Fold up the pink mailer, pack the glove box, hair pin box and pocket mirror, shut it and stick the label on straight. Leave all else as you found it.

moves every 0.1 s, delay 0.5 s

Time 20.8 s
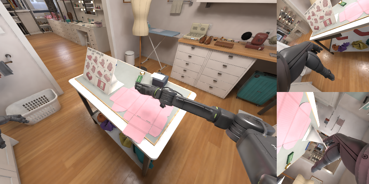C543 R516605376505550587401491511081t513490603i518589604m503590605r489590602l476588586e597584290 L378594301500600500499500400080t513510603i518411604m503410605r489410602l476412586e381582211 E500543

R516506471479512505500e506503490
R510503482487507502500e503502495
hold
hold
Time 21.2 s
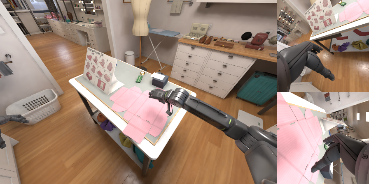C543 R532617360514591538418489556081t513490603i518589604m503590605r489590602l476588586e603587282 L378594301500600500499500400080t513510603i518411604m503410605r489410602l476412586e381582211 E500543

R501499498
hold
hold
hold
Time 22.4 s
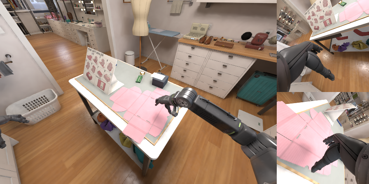C543 R538619349512598513427500568081t513490603i518589604m503590605r489590602l476588586e604588279 L378594301500600500499500400080t513510603i518411604m503410605r489410602l476412586e381582211 E500543

L556525493505507499500e514506476
L561527493506508498500
L556528497507509498500
L548528503507509498500e516520493
L540529509507509498500e512518500
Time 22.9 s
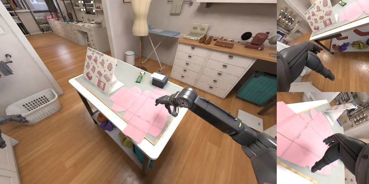C543 R538619349512598513427500568081t513490603i518589604m503590605r489590602l476588586e604588279 L380595301500600501498501400080t513510603i518411604m503410605r489410602l476412586e382582208 E500543

L537528514506509498500e507517506
L537528517506509498500e503514510
L540528519506509498500
L546528520507509498500
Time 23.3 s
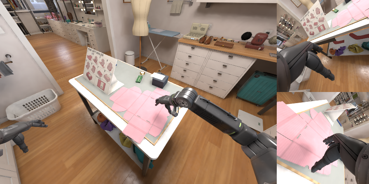C543 R538619349512598513427500568081t513490603i518589604m503590605r489590602l476588586e604588279 L398604299502600507489507401080t513510603i518411604m503410605r489410602l476412586e387586203 E500543

L550528520507509498500
L549524516506508498500e501515521
L545520513505506499500e502515520
L541516510504505499500e506517518
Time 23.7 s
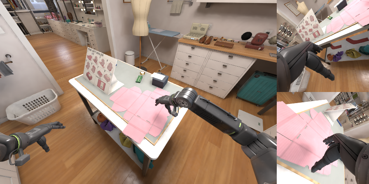C543 R538619349512598513427500568081t513490603i518589604m503590605r489590602l476588586e604588279 L410613304504599513480514403080t513510603i518411604m503410605r489410602l476412586e389591206 E500543

L540514509504505499500
L542514507504505499500
L546514505504505499500
L549514503503505499500
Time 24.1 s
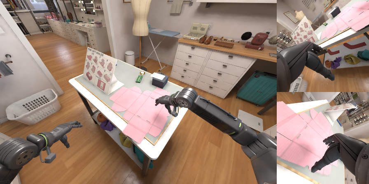C543 R538619349512598513427500568081t513490603i518589604m503590605r489590602l476588586e604588279 L425622310508598519472520406080t513510603i518411604m503410605r489410602l476412586e389596212 E500543

L550514501503505499500
L551514496503505499500
L552514490504504499500
L554514486504504499500
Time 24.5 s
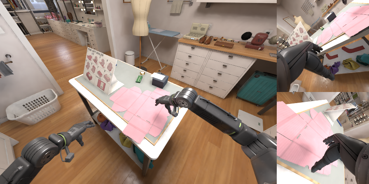C543 R538619349512598513427500568081t513490603i518589604m503590605r489590602l476588586e604588279 L438627313509597522467524409080t513510603i518411604m503410605r489410602l476412586e394604217 E500543

L553513482504504498500
L546513471503505499500
L537514457503505499500
L529515446503505499500
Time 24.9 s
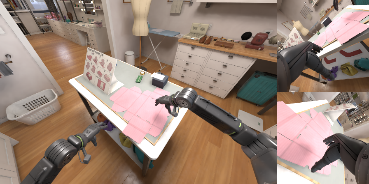C543 R537619349512598513427500568081t513490603i518589604m503590605r489590602l476588586e604588279 L453632313511596525463527411080t513510603i518411604m503410605r489410602l476412586e404613219 E500543

L525514444503504499500
L517510459502503499500
L510506476
hold
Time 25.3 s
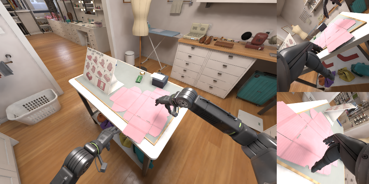C543 R537619349512598513427500568081t513490603i518589604m503590605r489590602l476588586e604588279 L469636307513595528459531414080t513510603i518411604m503410605r489410602l476412586e414616211 E500543

hold
hold
hold
hold
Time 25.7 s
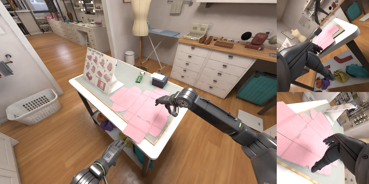C543 R537619349512598513427500568081t513490603i518589604m503590605r489590602l476588586e604588280 L477640292515594531456534417080t513510603i518411604m503410605r489410602l476412586e418610197 E500543

hold
Lt515493502i501494498m500497500
Lt540468497i502483491m500486497r499494498l499499499
Lt549442483i503476485m500473490r498483492l497495497
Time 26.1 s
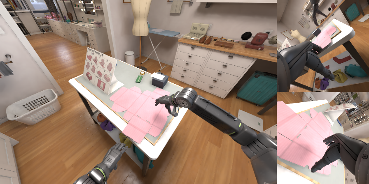C543 R537619349512598513427500568081t513490603i518589604m503590605r489590602l476588586e604588279 L477641290516594530456534417080t513510603i518411604m503410605r489410602l476412586e418610196 E500543

Lt531426466i504475480m500473488r497478488l493490492
Lt499433463m500477485r497478485l492487488
Lt484458475r498488490l493488487
Lt484481490m500493493r499492492l496493492
Lt490494498r499495495
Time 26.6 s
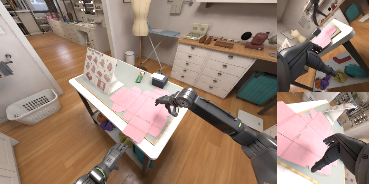C543 R537619349512598513427500568081t513490603i518589604m503590605r489590602l476588586e604588279 L477641290516594530456534417079t541493604i519401600m503401604r489406601l476412586e418610196 E500543

Lt494497499i500497496l499498497
Rr500499500 Lr500499499
Ri501500500m501500500r500483501l501493503 Lt499498499
Ri502500500r501456489l503469505
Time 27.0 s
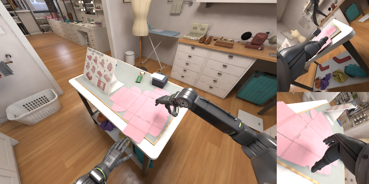C543 R537619349512598513427500568081t513490603i518589604m503590605r489590602l476588586e604588279 L477641290516594530456534417027t554418565i522383585m503373588r486382586l468400575e418610196 E500543

Rm502500500r502447464l506449488
Rr502465455l505455464
Rr501489467l505479461 Lt500499500
Rl501497477 Lt499500500
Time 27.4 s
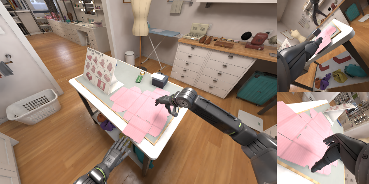C543 R537619349512598513427500568081t513490603i518589604m503590605r489589602l476588586e604588279 L477641290516594530456534417024t547413563i522382585m503371586r485378582l467399575e418610196 E500543

Rr500500496l500501493 Lt501500500
R500501499t500502501i500494501m500497500l500500498 L500503500
R499506499t500508501i500489501m500492500 L501520504
R499513499t500511501i500486501m500488500l500500499 L503537507t499500500
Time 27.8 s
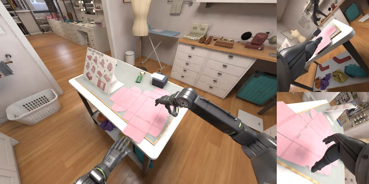C543 R537619349512598513427500568081t513490603i520589604m505590605r491533563l483532565e604588279 L477641290516594530456534417024t547413563i522382584m503371586r485378582l467399574e418610196 E500543

R498519498t500513500i500488500m500488500 L503536507t501500500
R498521498t500512500i500490500m500488500 L502523504t499500500
R498522497500500501500t500506500i500496500m500490500 L500509501
R499522498t500506500i500497500m500495500
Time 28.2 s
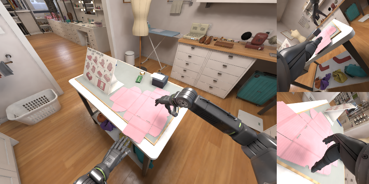C543 R537620349512598513427500568081t513491604i520585605m505588605r492534556l482533551e604589279 L477641291516594530456534417024t548413562i522382584m503371586r485378582l467399574e418610197 E500543

R499522498t500506500m500499500
R499522498t501519498i500491499m500494499r500501498l500500498
R498522498t500502500i500499500m500498500r500501500l500500499
R499522498t500497500l500500501
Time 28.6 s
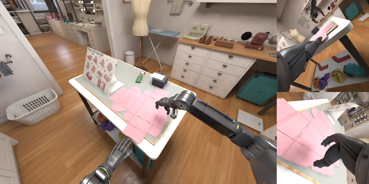C543 R537625349512598513427500568052t513506604i520570605m505573605r492533556l482533550e603591278 L478651293516594530456534417024t547413562i522382584m503371586r485378582l467398574e420612198 E500543

R498520498r500500501l500500501
R499518498m500501500
R499516499 Ll500499498
R500513499
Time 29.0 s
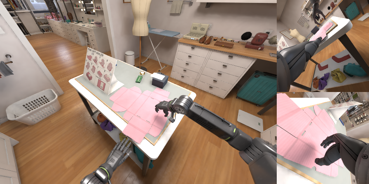C543 R537633349511599513427500568034t513518604i520564605m505567605r492534555l482533549e602594276 L478651293516594530456534417024t546413562i522381584m503371586r485378582l467398574e420612198 E500543

R500509499
hold
hold
Ri501501500
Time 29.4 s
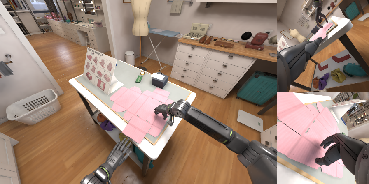C543 R536639349511599513427500568043t513512604i520567605m505567605r492534556l482533550e601596275 L478651293516594530456534417024t546413562i522381584m503371586r485378582l467398573e420612198 E500543

hold
hold
L500505501
Ri502501500 L500511502500500499500
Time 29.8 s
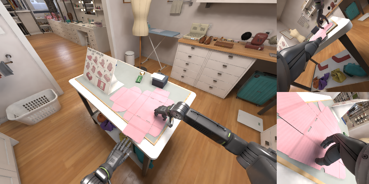C543 R536641349511599513427499568043t513512604i519567605m505568605r492534556l482533550e601597275 L478651293516594530456534417024t546413562i522381584m503371586r485378582l467399574e420612199 E500543

L499517503
R500502499i502501501 L500519505i500499499
L503514509
L508508514
L511502517i500499499
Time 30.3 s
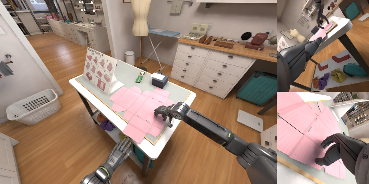C543 R536642349511599513427499568043t513512604i519567605m505568605r492534556l482533550e601597275 L478653293516594530456534417024t546413562i522381584m503371586r485378582l467398574e420612199 E500543

L512498518i500499499
L510493515499500501500m501500500
L507488512498500501500i500499499
L505485508497500501500
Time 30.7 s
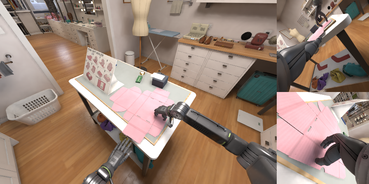C543 R536641349511599513427499568043t513512604i520567605m505568605r492534556l482533550e601597275 L479658296516594530456534417024t546413562i522380583m503371586r485378582l467398574e421614202 E500543

Ri501502500 L503486505497501501500
L502490502l500500499
hold
Ll500499498
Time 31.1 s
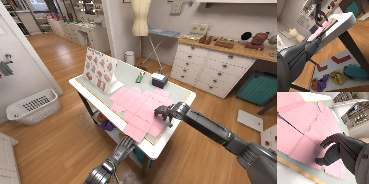C543 R536641349511599513427499568043t513512604i520567606m505568605r492534556l482533550e601597275 L482656301516594530456533417025t546413562i522379581m504371586r485378582l467398573e424618207 E500543

hold
hold
R504483497500500501500
R509466494501500504500
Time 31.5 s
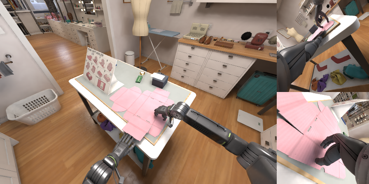C543 R536641349511599513427499568043t513512604i520567605m505568605r492534556l482533550e601597275 L483653302515595527455531416025t546413562i522379581m504371586r485378582l467399574e424619209 E500543

R515461493504501510500
R518470492506501516500i499499500 L499498499
R519484492508501520500 L500493499
R519493494509500522500 L500488499m499500500
R518499494511500523500 L500483500
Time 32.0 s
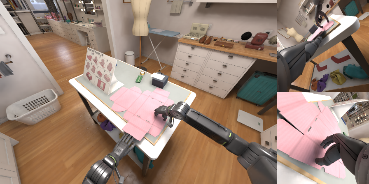C543 R537638348509599513427498568044t513512604i521569605m505568605r492534556l482533550e603595274 L483653302515595527455531416025t546413562i522379581m504371586r485378582l467399574e424619209 E500543

R517503494511501522500 L499482500
R514507494512501521500 L499481499
R511509494512501519500 L499483498m500499499
R508514495513502517500 L499484498
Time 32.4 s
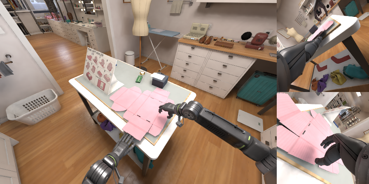C543 R542630346491597521430479568044t513512604i520568606m505568605r492534556l482533550e611590266 L483651302515595527455531416025t546413562i522379581m504371586r485378582l467398574e424619209 E500543

R506517497515504516500 L498486498
R504518499514505513500e468559461 L498489499
R496514504510504509500e470548476 Lm501500500
R487508509506503505500 L499496499
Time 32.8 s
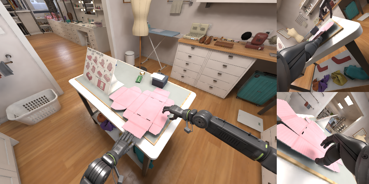C543 R546632345469589533437455563044t513511604i520568606m505568605r492534556l482533550e616587258 L483645302515595527455531416025t546413562i522379581m503371586r485378582l467398574e424620210 E500543

R479504513504501504500
R479501512504500503500
R485500507
hold
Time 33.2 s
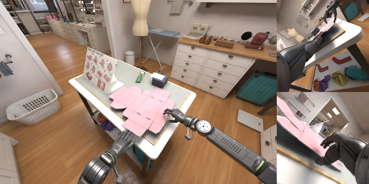C543 R547636345458578546448437558044t513511604i520568606m505568605r492534556l482533550e610600248 L483642302515595527455531416025t546413562i522379581m503371585r485378582l467398573e424620210 E500543

R497499500 Ll500500499
hold
Ll499499498
Ll499498497
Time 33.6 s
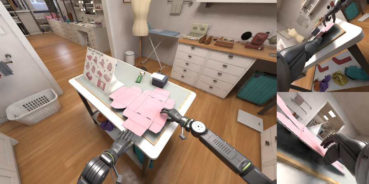C543 R541637349455574549450433556044t513511604i520568606m505568605r492534556l482533550e604606250 L483641302515595527455531416025t546413562i522379581m504371586r485378582l467398573e424620210 E500543

hold
R499499499 Lm499500500
R498499499 L499499498
hold
hold
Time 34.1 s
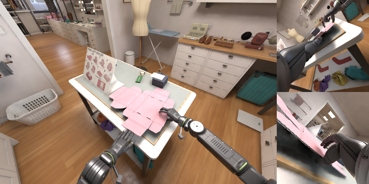C543 R540637349455574550451433555044t513511604i520568606m505568605r492534556l482533550e603607250 L483641302515595527455531416025t546413562i522379581m504371586r485378582l467399574e424620210 E500543

Lm501500500
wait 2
L494515490499500501500
L489525482498500502500
L486512479494502504500
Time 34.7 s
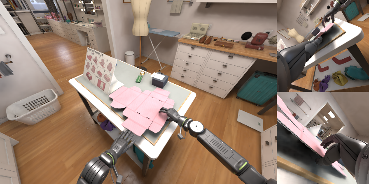C543 R540637349455574550451433555044t513511604i520568606m505568605r492534556l482533550e603607250 L483641301515595527455531416025t546413562i522379581m504371586r485378582l467398574e424620210 E500543

L489487483490505506500
L497473502489511508500
L506474522490516508500
Rt499500500 L512483538492521508500
L514488546494523507500e493512594
L515491549495524506500e487499598
